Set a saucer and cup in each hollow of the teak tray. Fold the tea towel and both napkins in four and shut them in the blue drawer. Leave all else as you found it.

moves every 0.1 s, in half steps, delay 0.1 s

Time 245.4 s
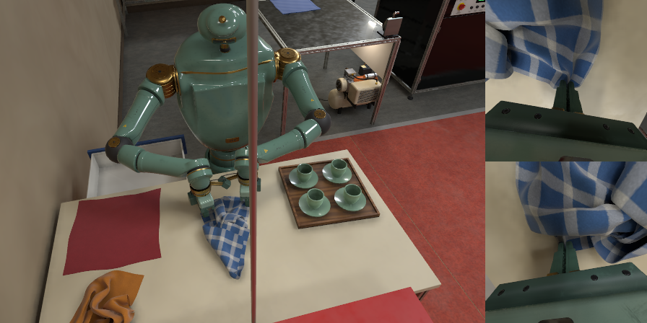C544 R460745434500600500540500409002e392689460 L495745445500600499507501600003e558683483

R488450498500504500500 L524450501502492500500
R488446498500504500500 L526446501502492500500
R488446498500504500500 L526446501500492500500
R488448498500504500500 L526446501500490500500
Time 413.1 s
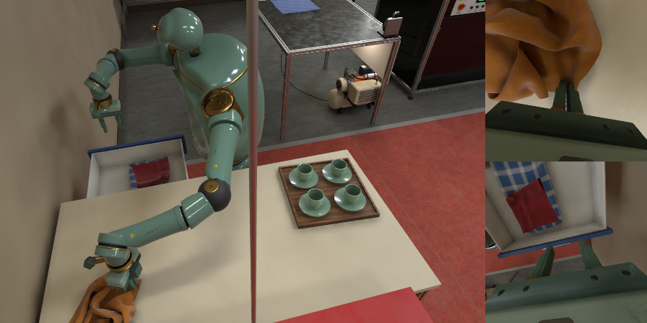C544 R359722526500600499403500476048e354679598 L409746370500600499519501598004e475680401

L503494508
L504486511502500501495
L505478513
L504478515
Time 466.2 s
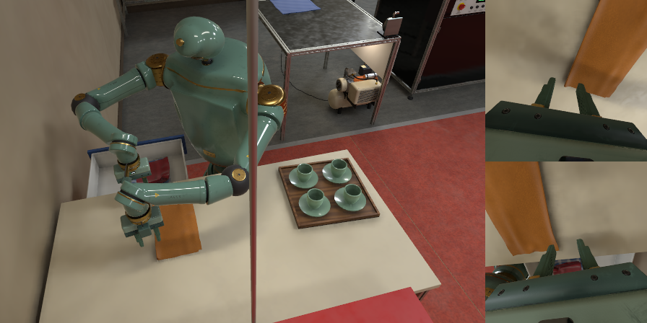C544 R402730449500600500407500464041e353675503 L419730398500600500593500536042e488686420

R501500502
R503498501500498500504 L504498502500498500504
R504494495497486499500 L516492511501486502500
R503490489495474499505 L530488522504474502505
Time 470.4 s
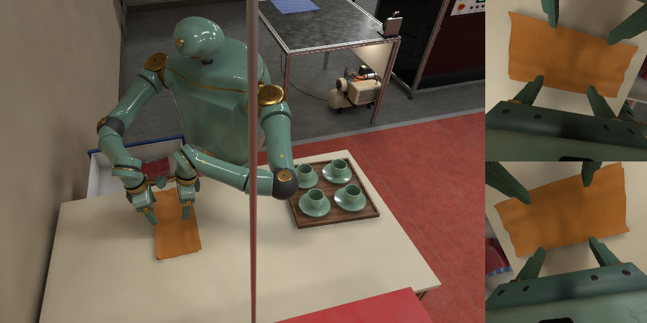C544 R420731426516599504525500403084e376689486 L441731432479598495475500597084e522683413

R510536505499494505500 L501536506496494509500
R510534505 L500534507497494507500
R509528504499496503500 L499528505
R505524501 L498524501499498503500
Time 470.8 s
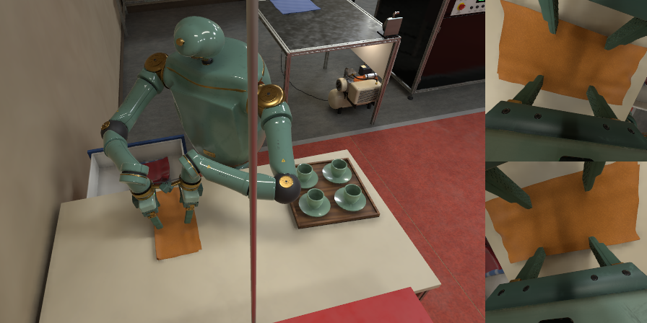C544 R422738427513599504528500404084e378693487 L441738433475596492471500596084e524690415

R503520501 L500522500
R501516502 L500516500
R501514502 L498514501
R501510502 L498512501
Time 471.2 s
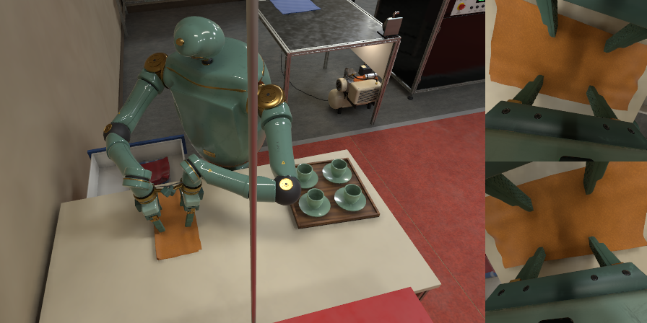C544 R422743427513599504529500404084e380696487 L440742433474596492470500596084e525693417

R503508501 L500508500
hold
hold
hold
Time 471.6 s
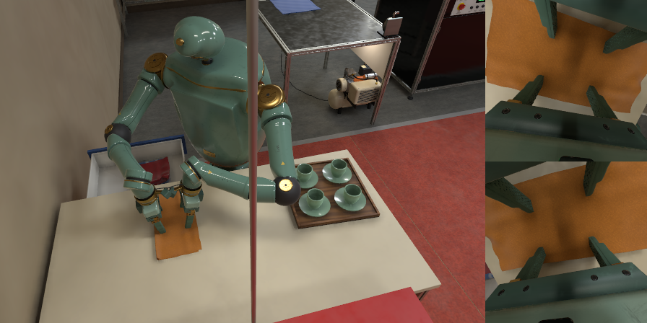C544 R423744427513599504529500404084e380697488 L440744433474596492470500596084e525695417

hold
L500500500
R501502502 L498502501
R501506502 L498504501
R501508502 L498506501
R501506502 L498506501
R501506502 L498508501
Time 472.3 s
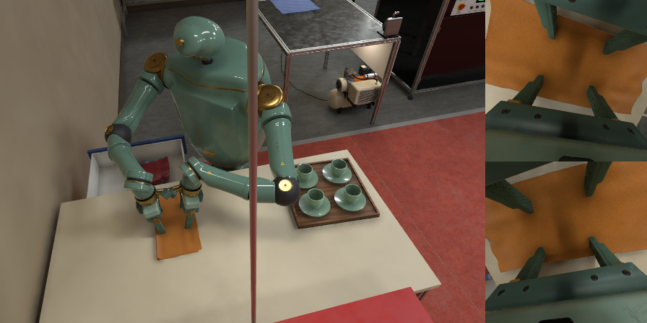C544 R423745427513599504529500404084e380698488 L440745433474596492470500596084e525695417

R501508502
L500508500
L500506500
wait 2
R501508502502500499490 L500506500500500500491
R501508502502500499490
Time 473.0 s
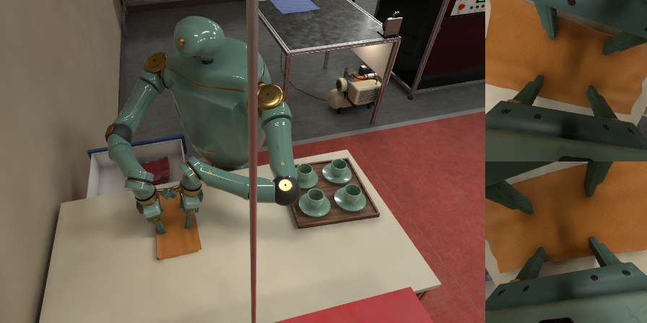C544 R423745427513599504529500404084e380698488 L440745433474596492470500596084e525695417

R501506502
R501506502502500499503 L500508500
R500506500500500500495 L500508500499500498494
L500506500
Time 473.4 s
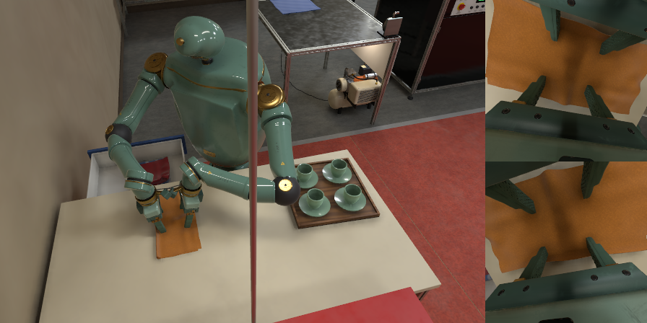C544 R423745427513599504529500404075e381698488 L440745433473596492470500596076e525695417

R500508500
hold
R498506501502500499490 L500508500500500500492
R500506500502500499490
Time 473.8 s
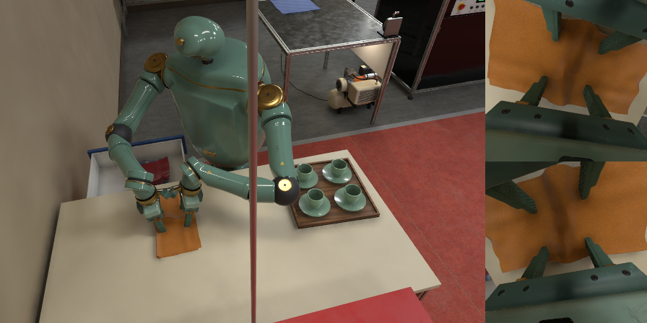C544 R423745427513599504529500404070e381698488 L440745433474596492470500596070e524695417

R500508500500500500504
hold
R499506503502500499490 L502506499500500500493
R499508503502500499490
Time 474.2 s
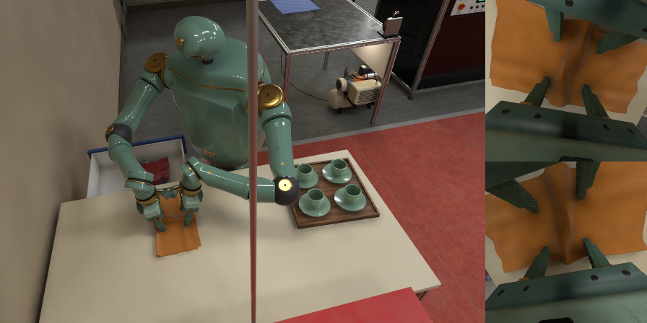C544 R423745427513599504529500404064e381698488 L440745433473596492470500596062e525695417

R500508500500500500503 L500508500
hold
R498506501500500500490 L500508500501500497493
R498508501500500500490
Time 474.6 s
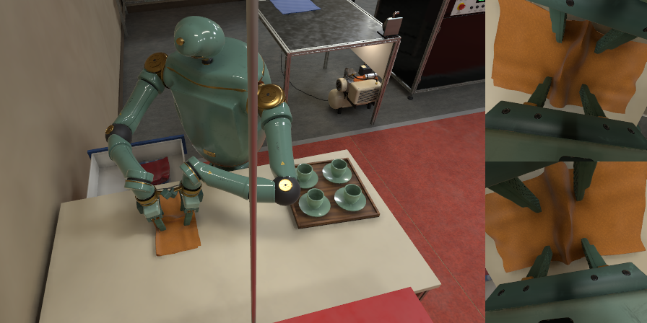C544 R423745427513599504529500404057e381698488 L440745433473596492470500596056e525695417

hold
R500508500502500499503 L500506500500500500500
R500506500502500499494 L500508500500500500492
R500506500500500500490
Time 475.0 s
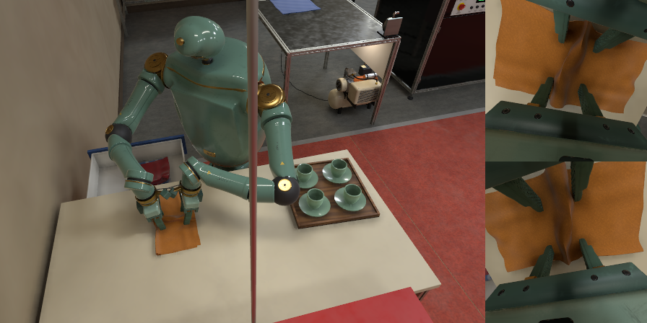C544 R423745427513599504529500404050e381698488 L440745433474596492470500596049e524695417

hold
R499508503500500500503
R501508502502500499494 L502506499500500500493
R500508500502500499490
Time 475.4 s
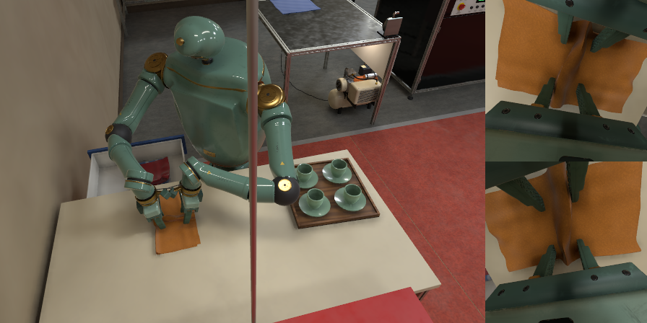C544 R423745427513599503529500404043e380698488 L440745433474596492470500596042e524695417

R500508500500500500490 L500508500
R499508503500500500503
R498506501500500500495 L500508500500500500492
R498508501
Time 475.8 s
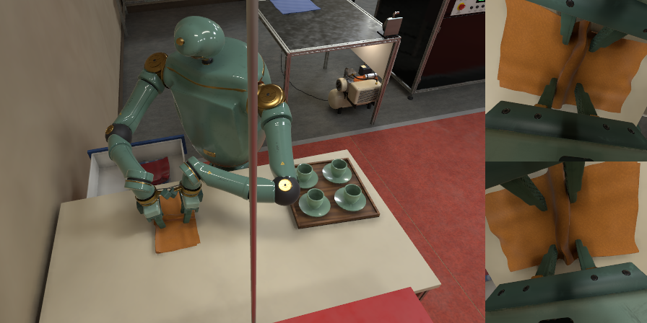C544 R423745427513599504529500404036e380698488 L440745433474596492470500595035e525695417

hold
hold
R500508500502500499490 L500508500501500497493
R500508500502500499490
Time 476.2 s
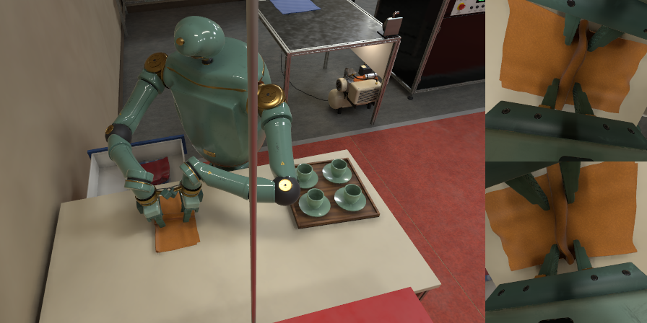C544 R423745427513599503529500404029e380698488 L440745433473596492470500595028e525695417

R500508500500500500503
hold
R498506501500500500490 L500508500500500500492
R498508501502500499490
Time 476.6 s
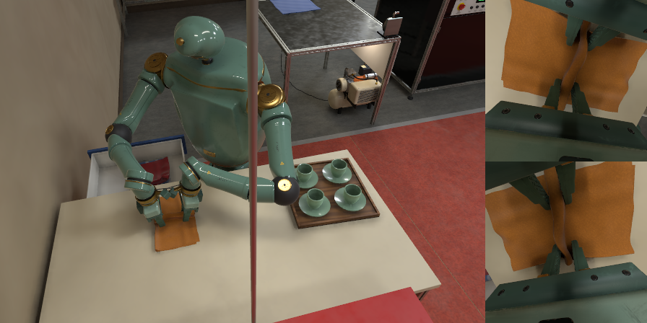C544 R423745427513599504529500404020e380698488 L440745433474596492470500595015e524695417

hold
hold
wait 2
R500508500500500500493 L502508499500500500493
R500508500500500500493 L502508499500500500493
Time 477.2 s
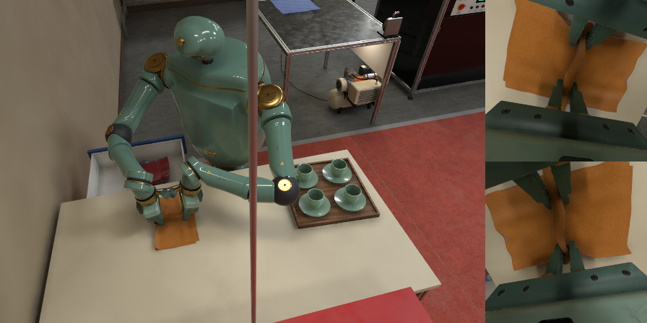C544 R423745427513599504529500404013e380698488 L440745433474596492470500595014e524695417

L500508500500500500493
L500508500500500500495
L500508500502500499495
R498508501500500500490
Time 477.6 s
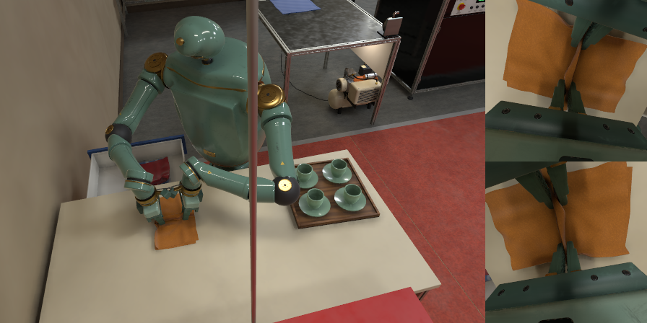C544 R423745427513599504529499404006e380698488 L440745433473596492470500595009e525695417

hold
hold
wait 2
R500502500503500501500 L502502499
R500496500 L500498500
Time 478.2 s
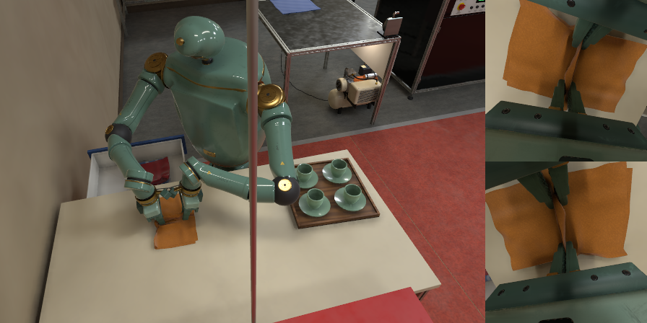C544 R423745427513599503529499404003e380698488 L440745433474596492470500595009e524695417

R500488500 L500490500
R501480502500498500500 L500482500498500501500
R499478503 L500478500
R501478502500498500500 L501478502500498500500
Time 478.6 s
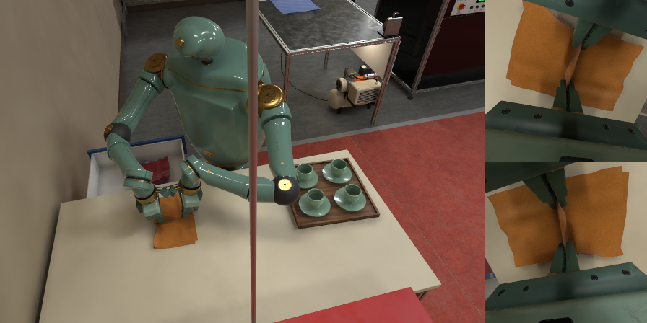C544 R423743427513599504530500405003e380697487 L440742433474596492470500595003e524694417

R500478500500498500500 L498478501
R500476500502498499500 L498478501
R500470500 L500472500500498500500
R500464500500498500500 L500466500
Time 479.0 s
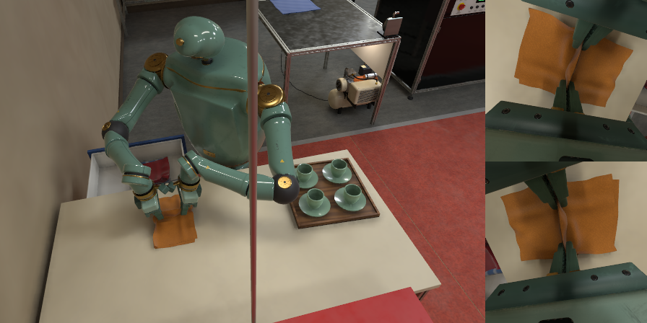C544 R423738427513599505531501405003e379694486 L439737433474596492469500595003e524691416

R500462500 L498460501
R499462498500498500500 L498460504500498500500
R499462498 L497460502
R500460500500498500500 L498460501
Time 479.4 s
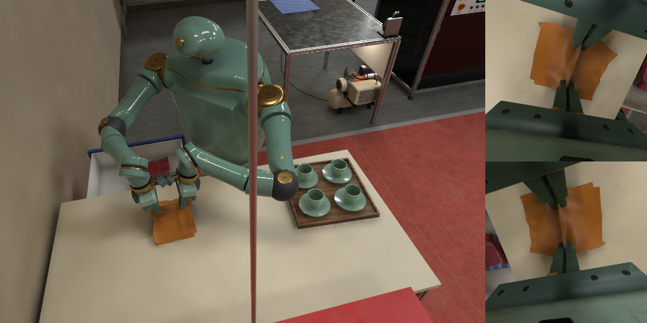C544 R423730427513599505532501405003e378688485 L439729433474596491468500595003e523685414

R500460500 L498460501
R497462499500498500500 L496460500500498500500
R492464495500494500500 L488464500500494500500
R489468493500488500500 L484468500500488500500
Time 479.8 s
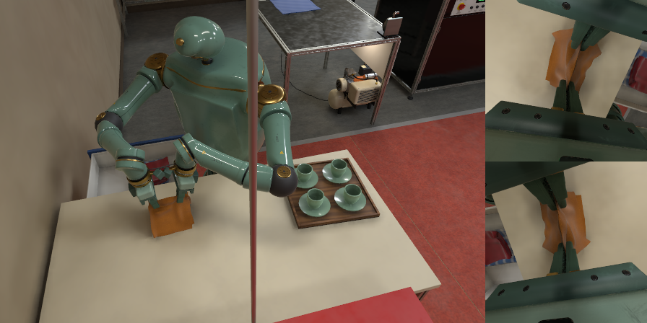C544 R422721426513599505534501406003e378682484 L438721433474596491467500594003e521679413

R485474490500480500500 L478474499500480500500
R482480490500474500500 L472480501500472500500
R478484487500470500500 L468484501500470500500
R476486487500470500500 L465486500498470501500e454480502
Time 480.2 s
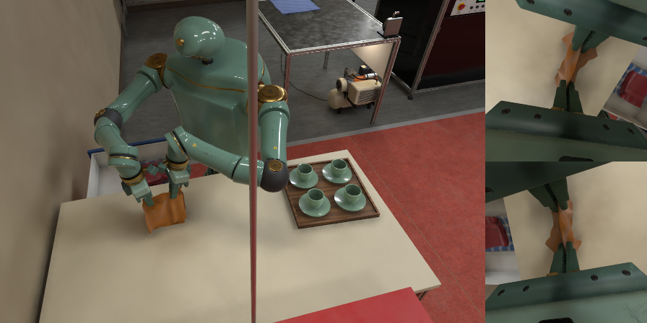C544 R419716424512599508549501413003e379678482 L433716433476596487452500587003e515673412

R477488486500472500500 L468486498498472501500e458482504
R478490487500474500500 L472488501500476500500e461482505
R485490490498480501500 L479490501500482500500
R490494495498486501500 L485494502500486500500
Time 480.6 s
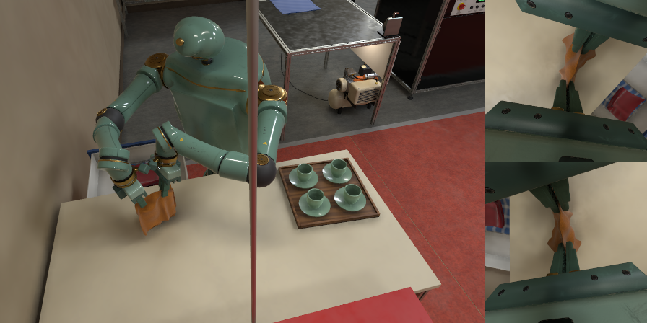C544 R414714421511599510564501423003e382676481 L427714432479596482437500577003e506669413

R495496499 L491496501498492501500
R500498500500498500500 L498498501
hold
hold
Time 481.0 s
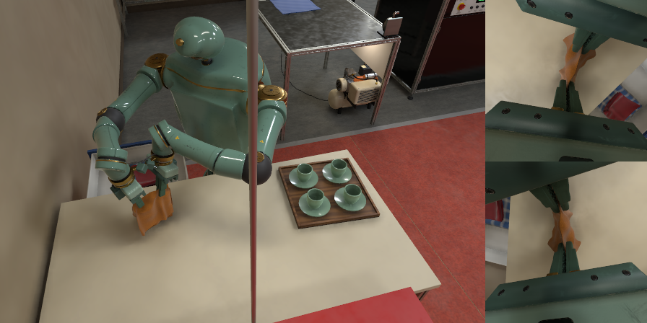C544 R413713420510599511569501427003e382676480 L425713432480596481432501573003e503667413

hold
hold
hold
hold
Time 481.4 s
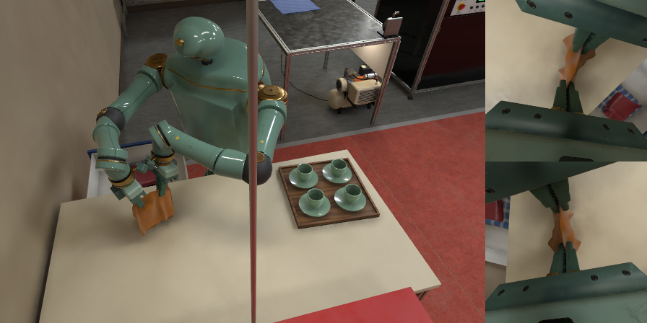C544 R413713420510599510569501427003e382676480 L425713432480596481432501573003e503667413

hold
hold
hold
hold
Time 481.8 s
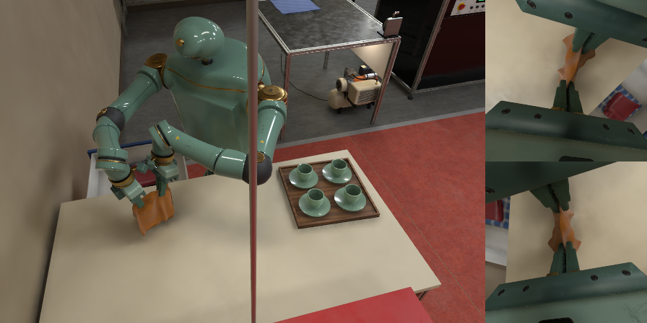C544 R413713420510599511569501427003e382676480 L425713432480596481432501573003e503667413

hold
hold
hold
hold
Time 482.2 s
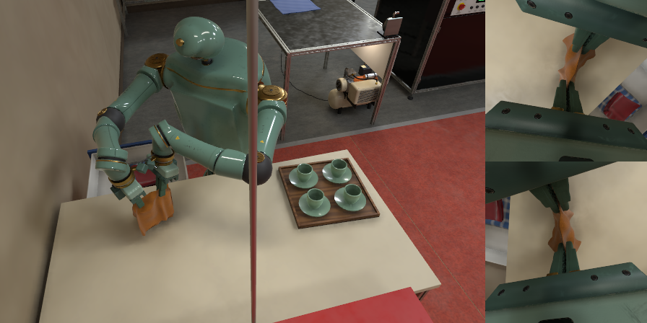C544 R413713420510599511569501427003e382676480 L425713432480596481432501573003e503667413

hold
hold
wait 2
B500500498
B500500489
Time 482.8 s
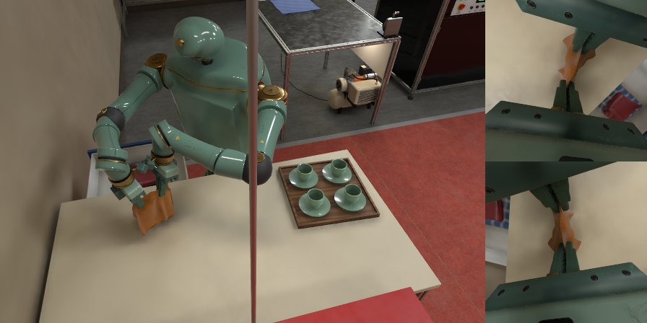C544 R413713420510599511568501427003e382676480 L425713432480596481432501573003e503667413

B500500476
B500499462
B499499450
B499499441
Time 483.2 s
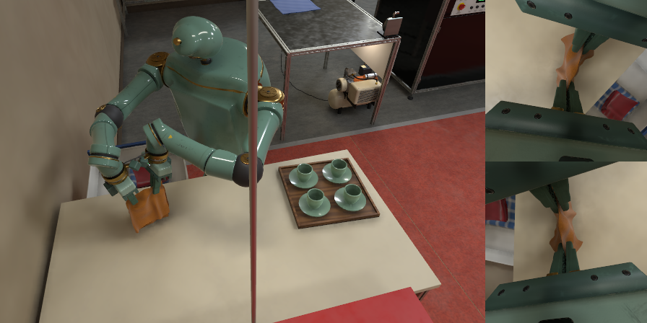C544 R407713423510599510565501424003e378676487 L420713435479596482436500577003e494667412

B500499432
B500499427
B499499425
B499499425
